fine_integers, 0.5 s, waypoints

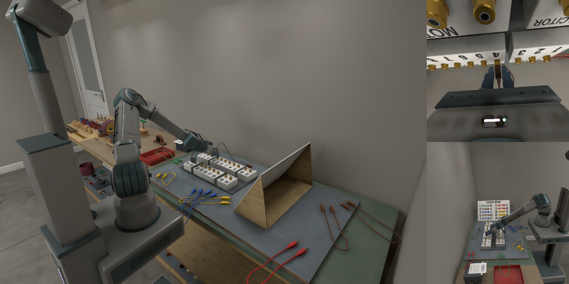R 646 117 83, 78 -7 -62, 8 100 -1, 17. Base. Camera -260 -674 629, 69 62 -36, 65 -75 -4
64598,11731,8271,919,22392,-531,1691,0,0,0

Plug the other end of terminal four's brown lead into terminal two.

60831,11296,13730,1819,22390,-1866,1691,2,0,-3
